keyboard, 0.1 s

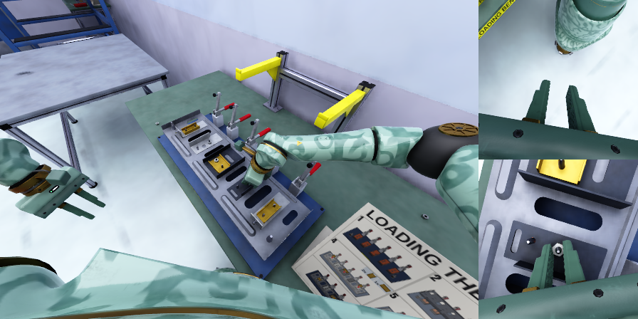R 26 500 301, -31 94 15, 35 -3 93, 15. L -398 429 162, 34 93 -13, -34 0 -94, 24. Base. Head 10 52. Camera 588, 0 79 62, 100 0 0

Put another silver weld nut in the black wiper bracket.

R> x15
